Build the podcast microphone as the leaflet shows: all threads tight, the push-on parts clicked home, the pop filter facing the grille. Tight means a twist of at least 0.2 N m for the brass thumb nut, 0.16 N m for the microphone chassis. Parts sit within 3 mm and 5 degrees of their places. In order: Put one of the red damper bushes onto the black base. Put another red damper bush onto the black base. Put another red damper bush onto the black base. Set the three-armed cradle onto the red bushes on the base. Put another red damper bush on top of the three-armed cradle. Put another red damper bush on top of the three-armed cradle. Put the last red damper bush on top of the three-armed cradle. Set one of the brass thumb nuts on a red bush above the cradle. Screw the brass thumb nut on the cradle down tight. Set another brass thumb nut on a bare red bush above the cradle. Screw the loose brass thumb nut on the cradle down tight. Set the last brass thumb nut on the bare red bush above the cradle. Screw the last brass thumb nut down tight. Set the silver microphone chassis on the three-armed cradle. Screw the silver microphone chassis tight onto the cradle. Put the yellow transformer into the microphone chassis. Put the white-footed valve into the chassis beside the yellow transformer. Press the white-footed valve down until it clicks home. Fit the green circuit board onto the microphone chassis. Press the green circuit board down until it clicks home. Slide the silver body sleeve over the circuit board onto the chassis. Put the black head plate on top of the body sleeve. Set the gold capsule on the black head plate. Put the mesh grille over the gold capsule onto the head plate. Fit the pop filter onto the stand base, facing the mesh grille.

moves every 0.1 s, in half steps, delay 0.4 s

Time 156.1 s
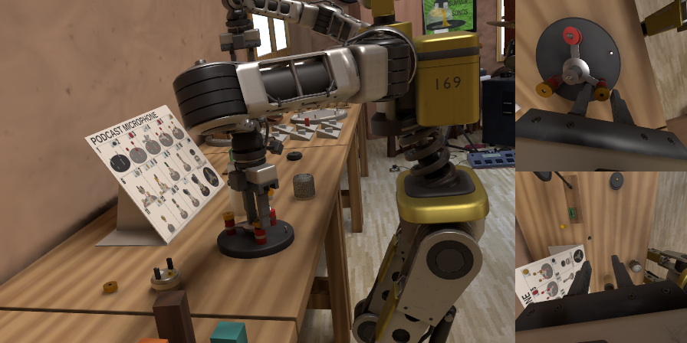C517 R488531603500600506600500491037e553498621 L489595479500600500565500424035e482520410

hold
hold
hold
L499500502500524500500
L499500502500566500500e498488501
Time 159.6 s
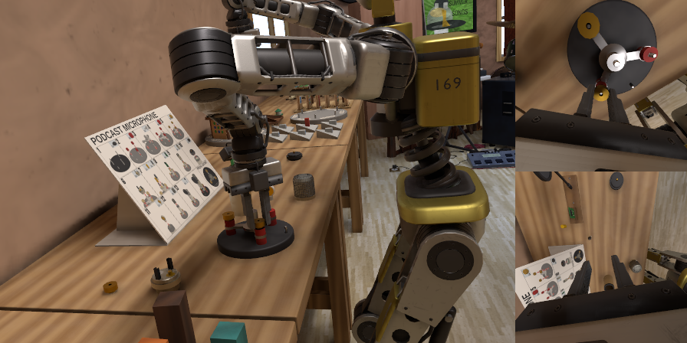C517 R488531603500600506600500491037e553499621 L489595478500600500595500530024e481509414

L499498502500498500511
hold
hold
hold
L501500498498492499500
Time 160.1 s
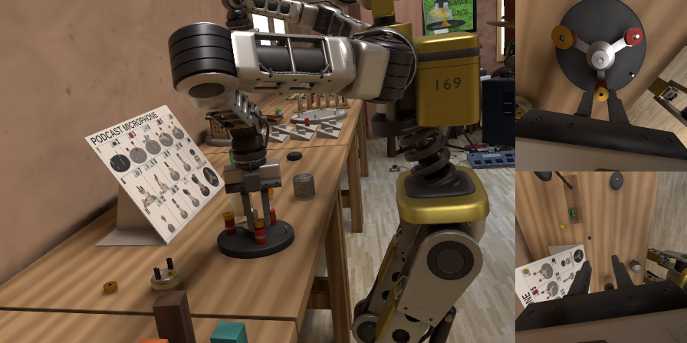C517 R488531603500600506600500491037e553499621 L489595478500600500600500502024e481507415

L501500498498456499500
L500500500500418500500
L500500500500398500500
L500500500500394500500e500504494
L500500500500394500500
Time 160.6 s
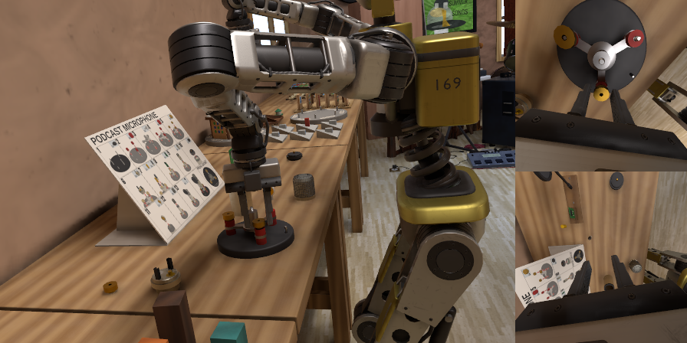C517 R488531603500600506600500491037e553499621 L489595479500600499600500508035e481507415

L500500500500394500500
L500502500500394500500e501506498
L498500499500394500500
L500500500500394500500
L500500500499394502500
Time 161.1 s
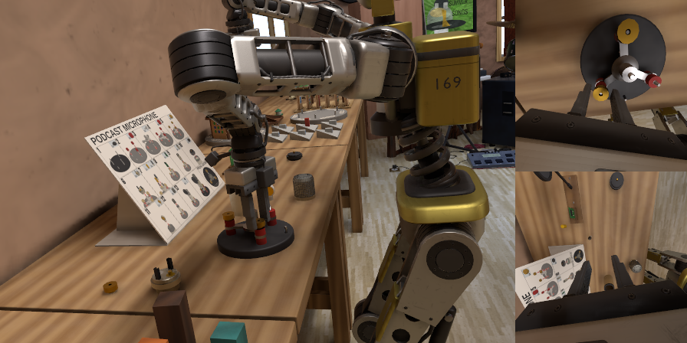C517 R488531603500600506600500491037e553498621 L489595479500600499561500580035e481509414

L500500500499394502500e500506500
L500500500500394500500
L500500500500394500500
L500500500500394500500e501506498
L500500500500394500500
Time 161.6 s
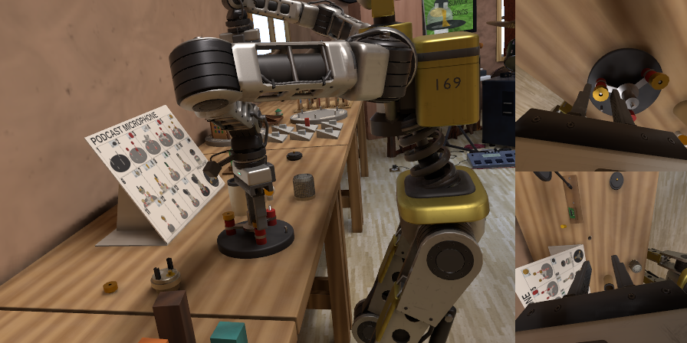C517 R488531603500600506600500491037e553499621 L489595479500600499459501591035e481512413

L500500500500394500500
L500500500500394500500e501506496
L500500500499392502500
L500500500499392502500
L500500500500394500500
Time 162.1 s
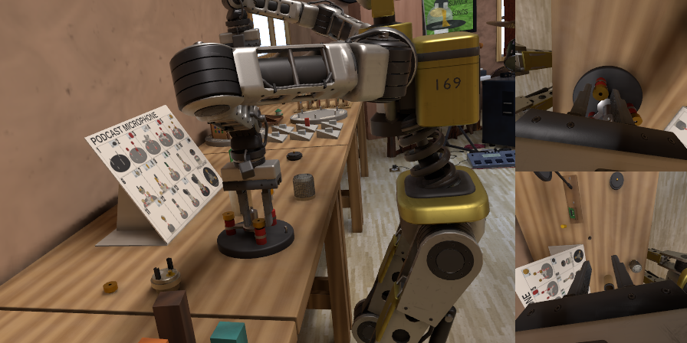C517 R488531603500600506600500491037e553498621 L489595479501600500401501516035e481513412

L500500500500394500500e501504498
L500500500500394500500
L500500500500394500500
L500500500500394500500
L500500500500394500500e501502498
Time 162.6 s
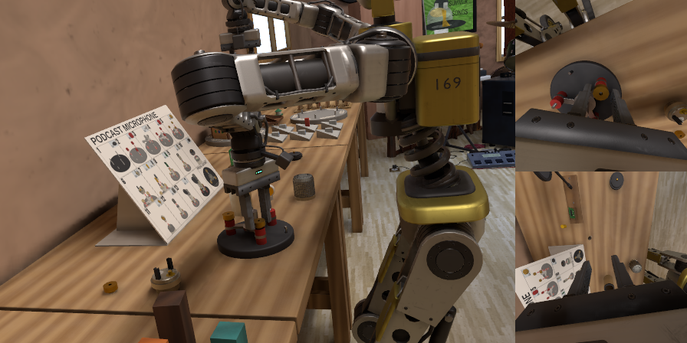C517 R488531603500600506600500491037e553498621 L489595479500600500425500434035e482516411

L502500501500394500500
L500500500498394499500
L500500500498402499500
L500500500500438500500
L500500500500476500500
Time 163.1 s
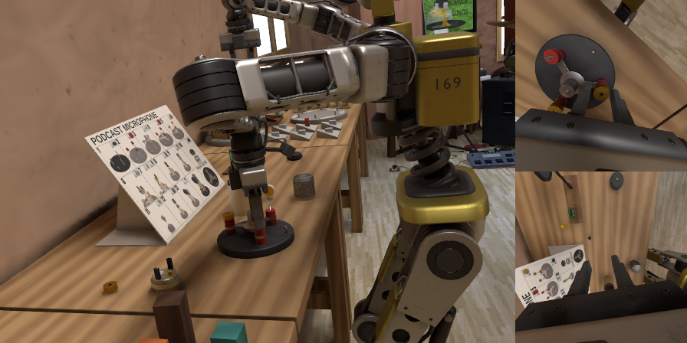C517 R488531603500600506600500491037e553498621 L489595479500600500523500403035e482518410

L500500500
hold
L500500500500502500482
hold
hold
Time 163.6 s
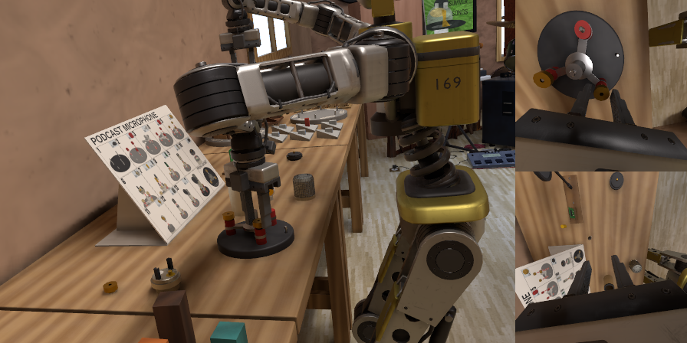C517 R488531603500600506600500491037e553498621 L489595479501600500573499431035e482520410

hold
L499500502502506501500
L499500502502542501490e500492500
L499500502502584501500
L499500502502602501500
L499500502502606501500e499488504
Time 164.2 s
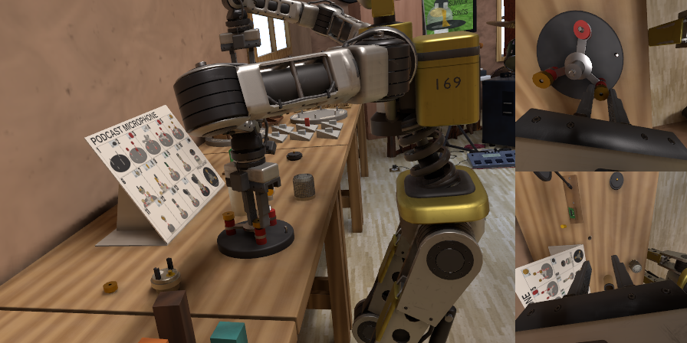C517 R488531603500600506600500491037e553498621 L489595478501600499572499431024e482520410

L499500502502606501500
L499500502502606501500
L499500502502608499500
L499500502502608499500e500486500
L499500502502606499500
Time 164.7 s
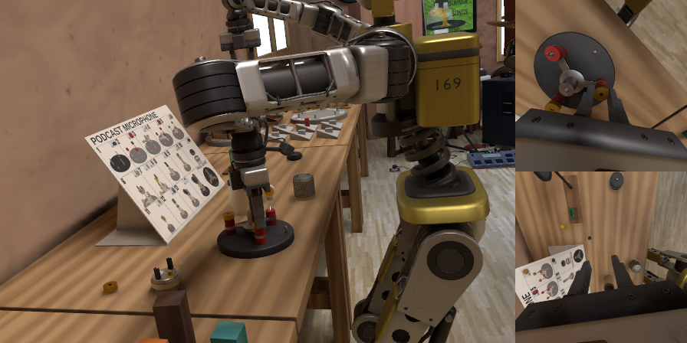C517 R488531603500600506600500491037e553499621 L489595478500600499511499401024e482518411

L500500500500606500500
L500500500500606500500
L500500500501606498500
L500500500501606498500e499488502
L498500501501606498500
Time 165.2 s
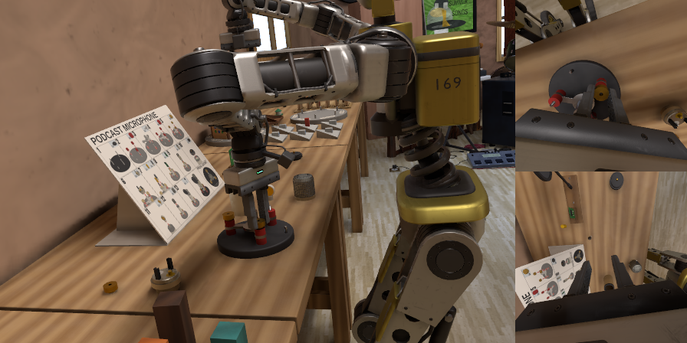C517 R488531603500600506600500491037e553498621 L489595479500600499423500436024e481515412

L498500501501606498500
L498500501501606498500e499490502
L498500499501606498500
L498498499500606500500
L498498501500606500500
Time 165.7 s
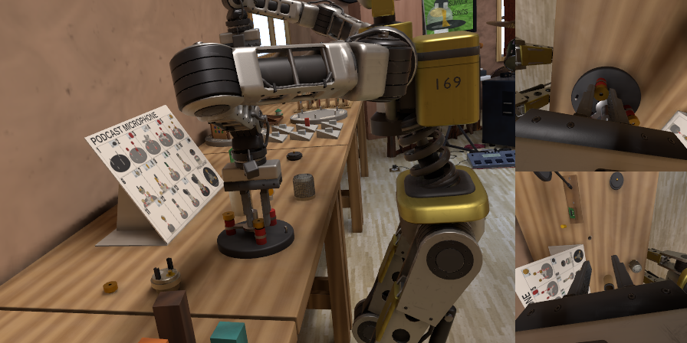C517 R488531603500600506600500491037e553498621 L489595479500600500404500528024e481513412

L498498501500606500500e499486504
L498498501500606500500
L498498501500606500500
L498498501500606500500
L498498501500608500500e500488508
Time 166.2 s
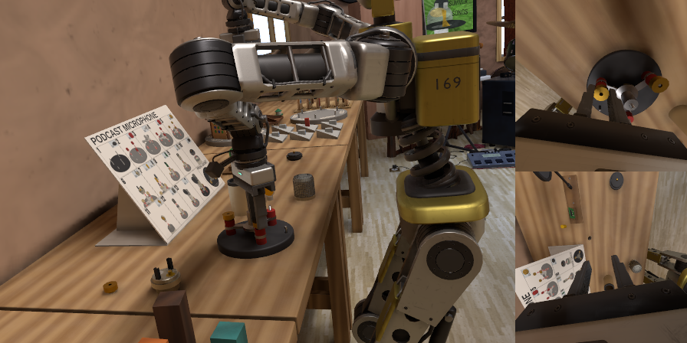C517 R488531603500600506600500491037e553498621 L489595479500600500470500595024e481512413

L498498501500608500500
L498498501500606500500
L498498501500606500500
L498498501500598500500e499488510
L499498502500562500500
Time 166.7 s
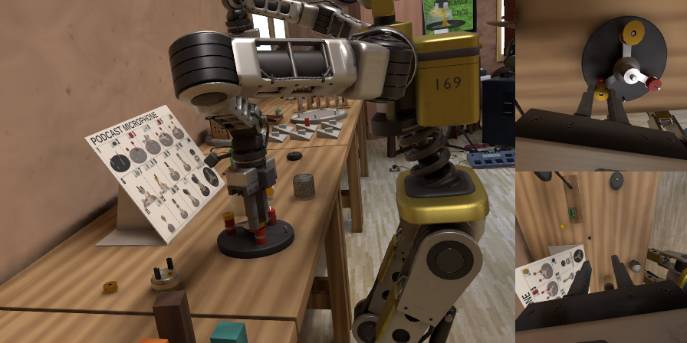C517 R488531603500600506600500491037e553499621 L489595478500600500563500578024e481509414

L499498502500524500500
hold
hold
L499498502500498500511
hold
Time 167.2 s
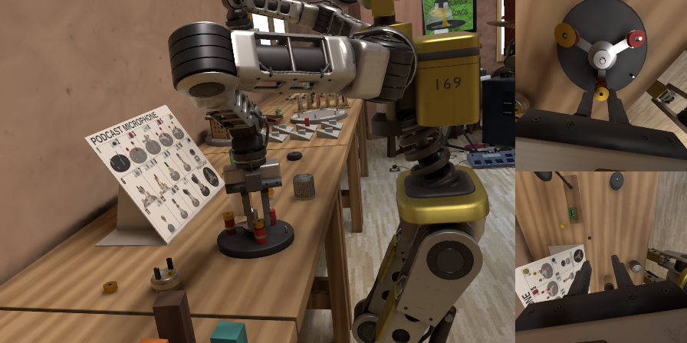C517 R488531603500600506600500491037e553498621 L489595478500600500600500504024e481507415

hold
hold
L500500500498492499500
L500500500498456499500
L500500500500418500500
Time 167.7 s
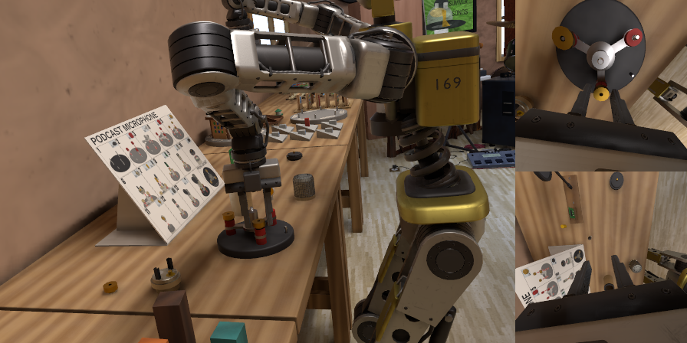C517 R488531603500600506600500491037e553498621 L489595479500600500600500502035e481507415

L501500498500398500500
L501500498500394500500e502506494
L500500500500394500500
L500500500500394500500
L500500500500394500500
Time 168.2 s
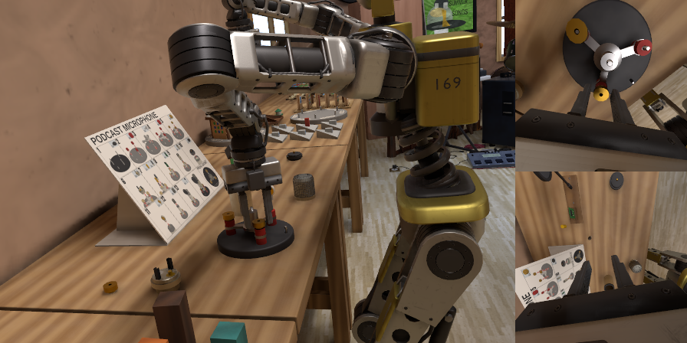C517 R488531603500600506600500491037e553498621 L489595479500600499595500533035e481508415

L500502500500394500500e500506500
L500500500500394500500
L500500500499394502500
L500500500499394502500e500506494
L500500500500394500500
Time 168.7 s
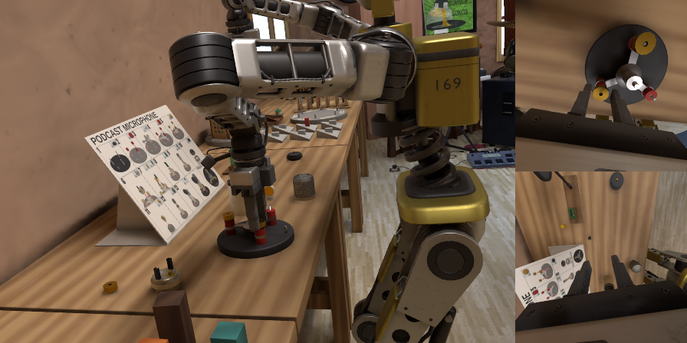C517 R488531603500600506600500491037e553499621 L489595479500600500526500597035e481510413

L500500500500394500500
L500500500500394500500e501508496
L500500500500394500500
L500500500500392500500e501504496
L500500500500392500500
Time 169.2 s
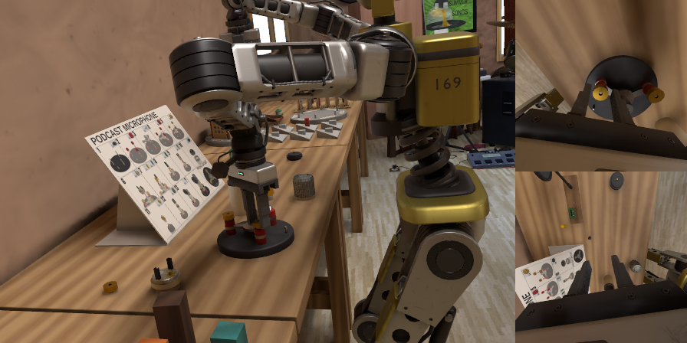C517 R488531603500600506600500491037e553498621 L489595479500600500434500575035e481512413

L500500500499394502500
L500500500499394502500e500508500
L500500500500394500500
L500500500500394500500
L500500500500394500500e501506496
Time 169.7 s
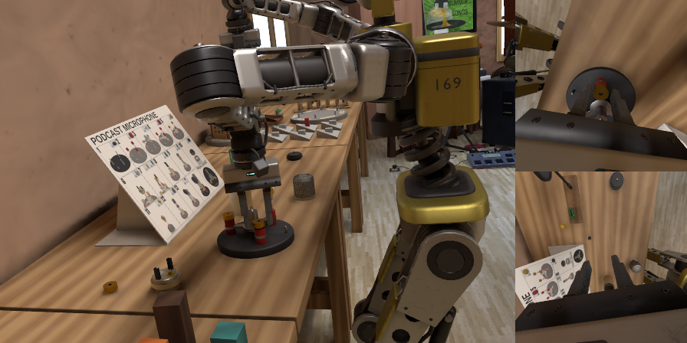C517 R488531603500600506600500491037e553499621 L489595479501600500401501486035e482514412

L500500500500394500500
L500500500500394500500
L500500500500394500500e501504498
L500500500500394500500
L500500500500394500500
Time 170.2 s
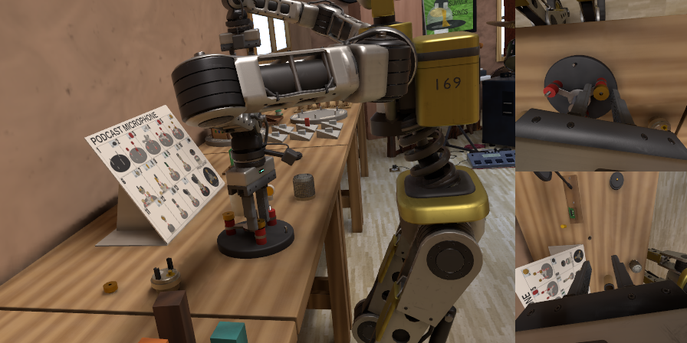C517 R488531603500600506600500491037e553499621 L489595479500600500448500415035e482517411

L500502500498400499500
L500500500498438499500
L500500500500478500500
hold
hold
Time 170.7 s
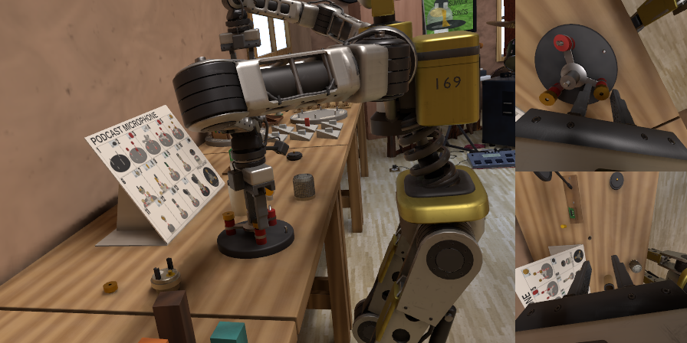C517 R488531603500600506600500491037e553498621 L489595479500600500542500409035e482519410

L500500500500500500482
hold
hold
L499500502
L499500502500508500500
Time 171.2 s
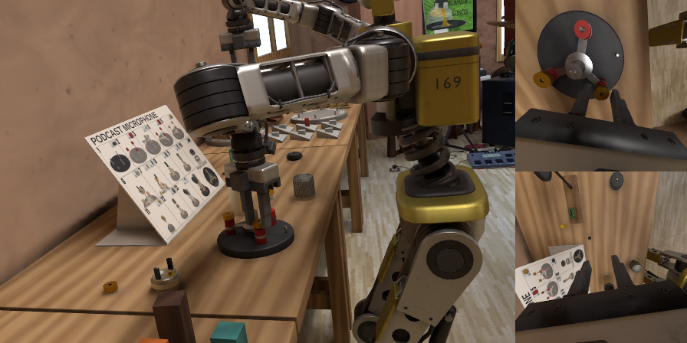C517 R488531603500600506600500491037e553498621 L489595479500600500572500431035e482520409

Re500502500 L499500502500544500500e499490504
L499500502500582500490
L499500502500602500500
L499500502500608500500e498490501
L499500502500608500500
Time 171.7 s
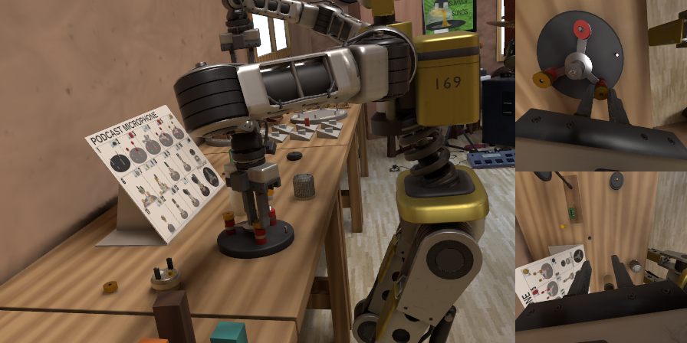C517 R488531603500600506600500491037e553498621 L489595478501600500572499431024e482520410

L499500502500606500500
L500500500500606500500e499488504
L500500500501606498500
L500500500501606498500
L500500500501606498500e499492502
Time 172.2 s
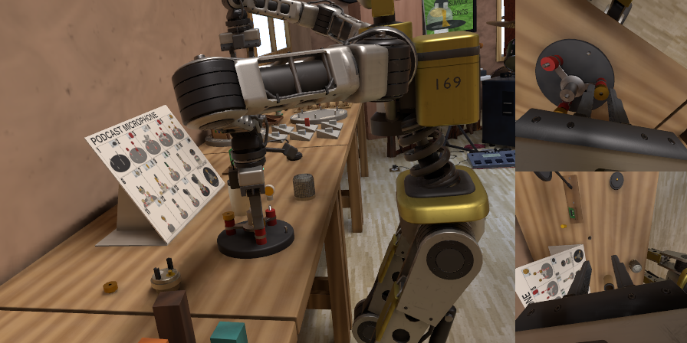C517 R488531603500600506600500491037e553498621 L489595479500600499491499400024e482518411

L500500500501608498500
L500500500501608498500e499488502
L500500500501606498500
L498500499501606498500
L498500499501606498500e500488500
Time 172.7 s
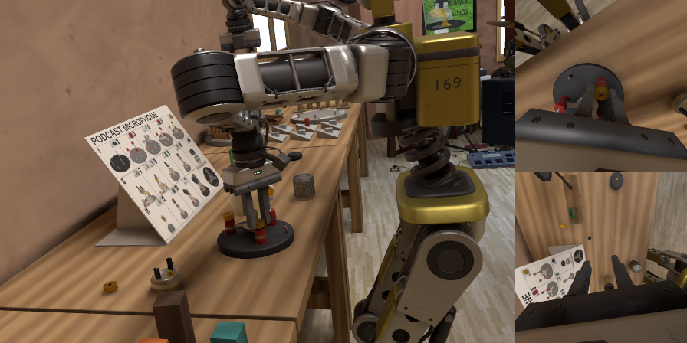C517 R488531603500600506600500491037e553499621 L489595479500600499412500452024e481515412

L498500499501606498500
L498500499500606500500
L498498499500606500500
L498498499500606500500e500488508
L498498501500606500500
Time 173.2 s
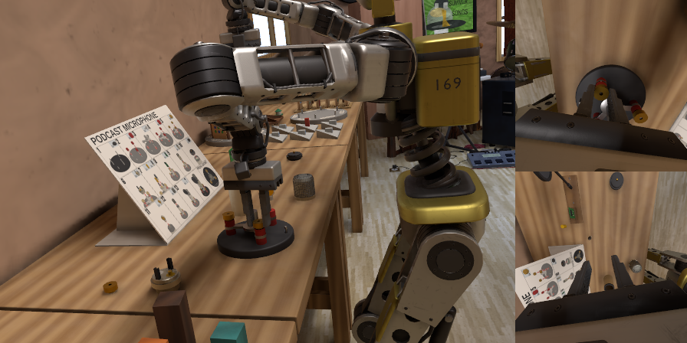C517 R488531603500600506600500491037e553499621 L489595479500600500407500538024e481513412

L498498501500606500500
L498498501500606500500
L498498501500606500500e500490508
L498498501500606500500
L498498501500606500500
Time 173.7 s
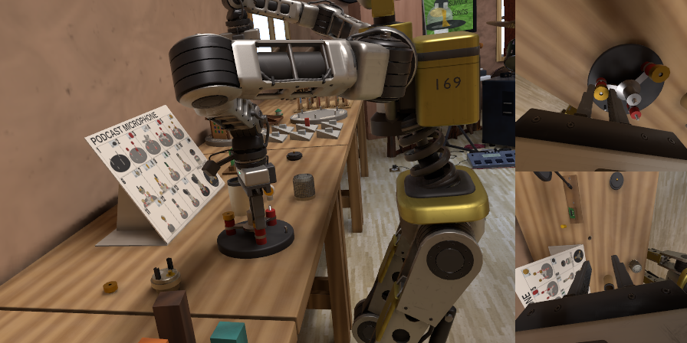C517 R488531603500600506600500491037e553498621 L489595479500600500489500599024e481510413

L498498501500608500500
L498498501500608500500e499488510
L498498501500598500500
L499498502500562500500
L499498502500524500500
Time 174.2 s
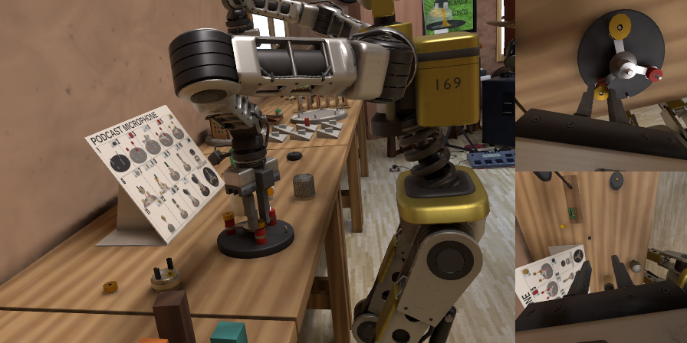C517 R488531603500600506600500491037e553499621 L489595478500600500577500564024e481509414

hold
hold
L499498502500500500511
hold
L500500500498492499500
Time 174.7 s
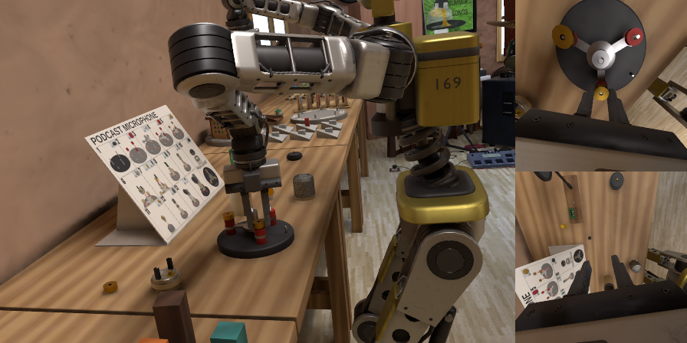C517 R488531603500600506600500491037e553498621 L489595478500600500600500502024e481507415

L500500500498454499500
L500500500500416500500
L500500500500398500500e501506498
L501500498500394500500
L500500500500394500500
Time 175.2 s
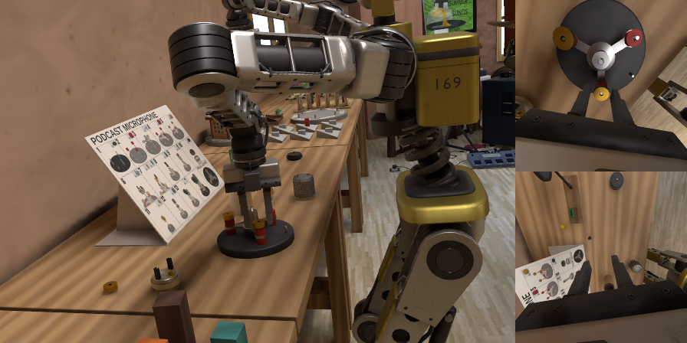C517 R488531603500600506600500491037e553498621 L489595479500600500600500502035e481507415

L500500500500394500500e501506498
L500500500500394500500
L500500500500394500500
L500502500500394500500
L500500500500394500500e501504498
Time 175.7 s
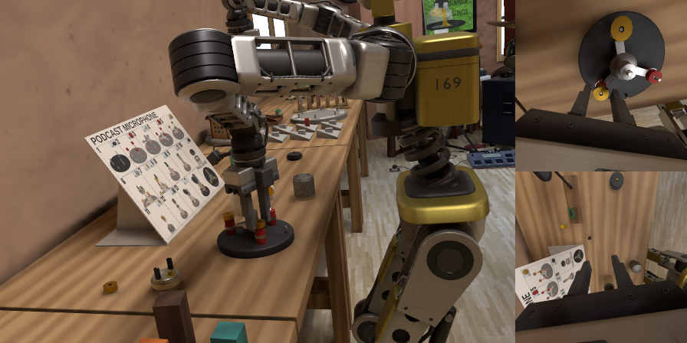C517 R488531603500600506600500491037e553499621 L489595479500600500561500580035e481509414

L500500500500394500500
L500500500499394502500
L500500500499394502500
L500500500500394500500e501504498
L500500500500394500500
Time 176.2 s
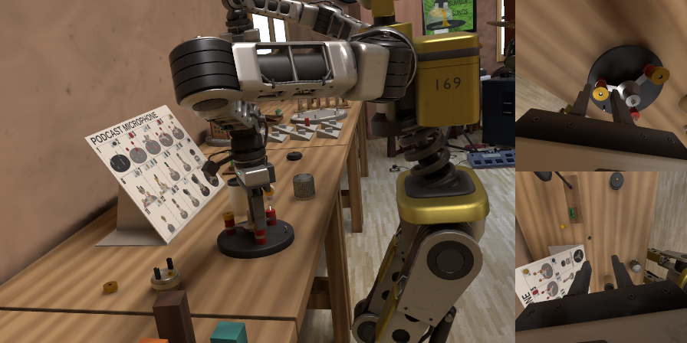C517 R488531603500600506600500491037e553499621 L489595479501600500468500595035e481511413

L500500500500394500500
L500500500500394500500
L500500500500392500500e501508496
L500500500500392500500
L500500500500394500500e501502496
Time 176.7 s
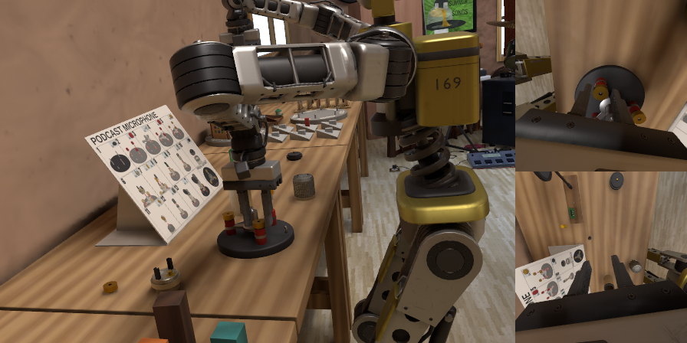C517 R488531603500600506600500491037e553499621 L489595479500600500403500526035e481513412

L500500500500394500500
L500500500499394502500
L500500500500394500500
L500500500500394500500e501506498
L500500500500394500500
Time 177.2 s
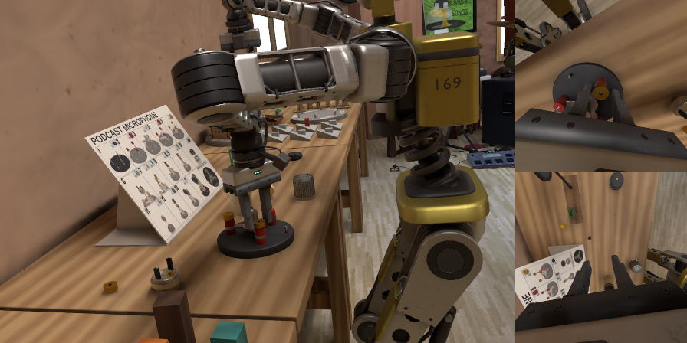C517 R488531603500600506600500491037e553499621 L489595479501600500425500434035e482516411

L500500500498394499500
L500500500498394499500e499508502
L500500500500402500500
L500500500500438500500
L500500500500476500500
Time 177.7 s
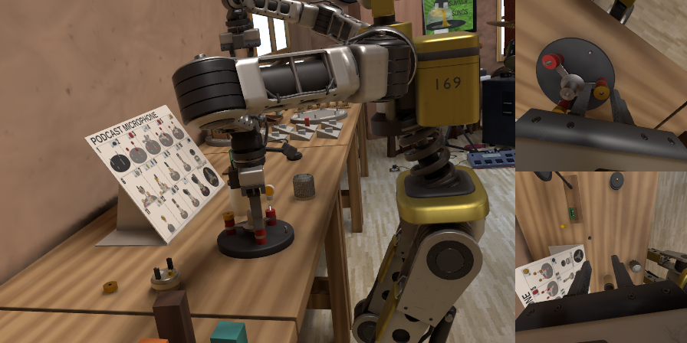C517 R488531603500600506600500491037e553498621 L489595479500600500513500401035e482518410

hold
hold
L500500500500500500482
hold
hold
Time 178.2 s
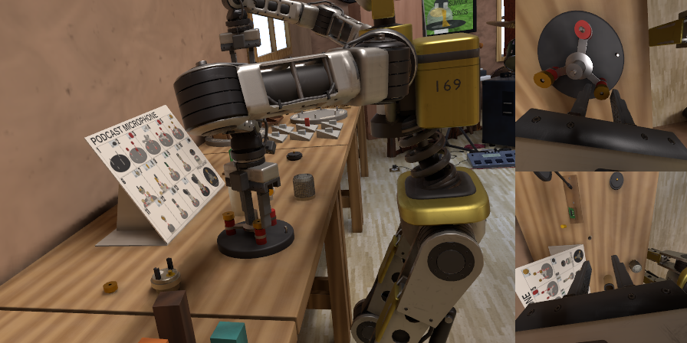C517 R488531603500600506600500491037e553499621 L489595479500600500572499431035e482520410

hold
L498500501500508500500
L498500501500546500500
L498500501502588501490e499488502
L499500502502608501500
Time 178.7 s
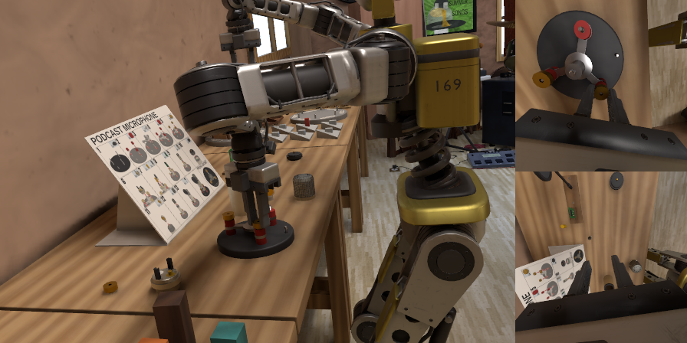C517 R488531603500600506600500491037e553499621 L489595479501600499573499431024e482520410

L499500502500612500500
L498500501502610501500e499488502
L498500501502610501500
L498500501500610500500
L499500502500612500500
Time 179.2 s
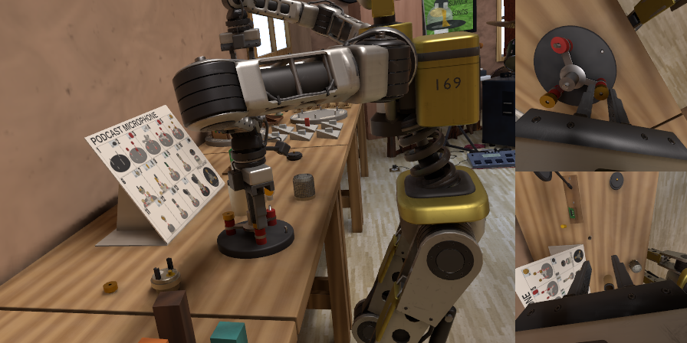C517 R488531603500600506600500491037e553498621 L489595478501600499528499404024e482518410

L499500502502612501500e500486500
L499500502501610498500
L499500502501610498500
L499500502502606501500
L500500500502570501500
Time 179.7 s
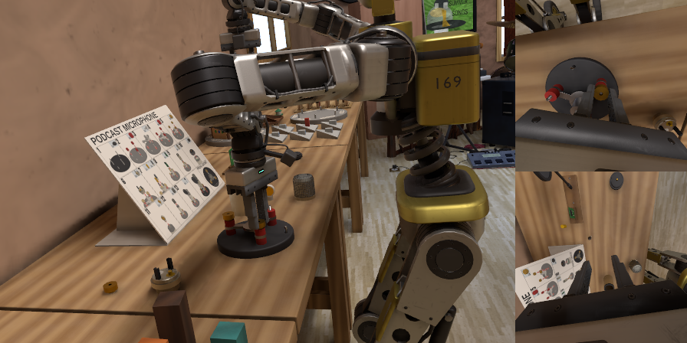C517 R488531603500600506600500491037e553498621 L489595478500600499433500426024e482516411

hold
L498500499
hold
L498500499500504500512
hold
